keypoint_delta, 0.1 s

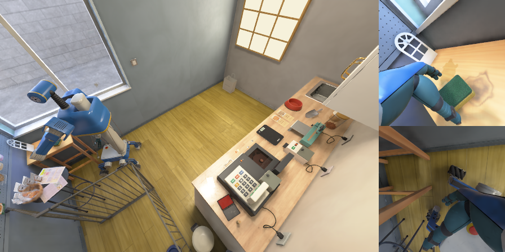R -1430 1711 997, -15 33 -93, -3 94 34, 96, tips 15 -12 123, 21 106 124, 4 106 125. L -1676 1342 867, -3 100 0, 99 3 17, 96, tips 15 13 123, 21 -106 124, 4 -106 125. Base. Camera 2100, -3 79 62, 100 3 0

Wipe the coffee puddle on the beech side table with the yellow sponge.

R500500500t500500500i500500500 L511456493500500499500500499t500501500i500499500m500500500 B500500500
